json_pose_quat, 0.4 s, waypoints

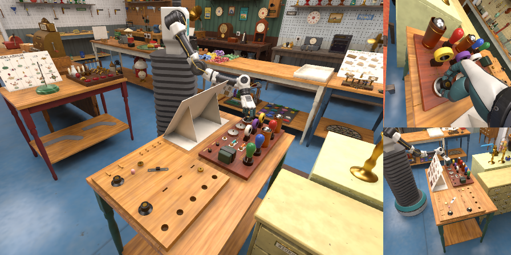R 527 -468 34, 1 -1 -100, 34 -94 1, 22, tips 14 24 124, 24 60 124, 6 63 123, -10 43 56, -22 42 51. Base. Camera 335 -1573 597, -12 85 -51, 99 15 1
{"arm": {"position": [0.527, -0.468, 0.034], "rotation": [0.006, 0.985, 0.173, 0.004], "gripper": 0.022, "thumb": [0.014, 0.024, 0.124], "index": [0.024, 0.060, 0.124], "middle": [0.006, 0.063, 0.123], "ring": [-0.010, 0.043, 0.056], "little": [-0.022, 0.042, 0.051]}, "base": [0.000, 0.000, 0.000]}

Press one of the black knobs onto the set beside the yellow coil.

{"arm": {"position": [0.525, -0.467, 0.022], "rotation": [0.001, 0.985, 0.173, 0.000], "gripper": 0.008, "thumb": [0.014, 0.030, 0.123], "index": [0.023, 0.057, 0.124], "middle": [0.006, 0.061, 0.123], "little": [-0.021, 0.041, 0.051]}}
